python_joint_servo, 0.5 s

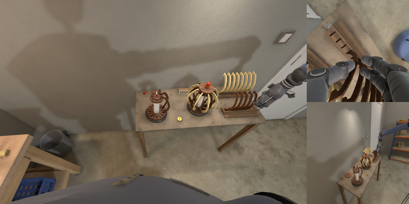R joints 99 66 -121 84 -62 15 -43, 740 -628 174, 4 19 -98, -89 46 5, 12, tips 0 -18 176, 15 16 178, -15 16 178. Torso joints 863. Base. Head 8 53. Camera 130 0 871, 60 9 -80, 14 -99 -1
arm.servo_j([1.723, 1.160, -2.104, 1.471, -1.085, 0.260, -0.758])
arm.gripper.move(0.012)
arm.move_thumb(0.000, -0.018, 0.176)
arm.move_index(0.015, 0.016, 0.178)
arm.move_middle(-0.015, 0.016, 0.178)
torso.move(0.863)
base.move(0.000, 0.000, 0.000)
head.move(0.136, 0.921)

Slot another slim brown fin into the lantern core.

arm.servo_j([1.708, 1.135, -2.100, 1.436, -1.076, 0.271, -0.763])
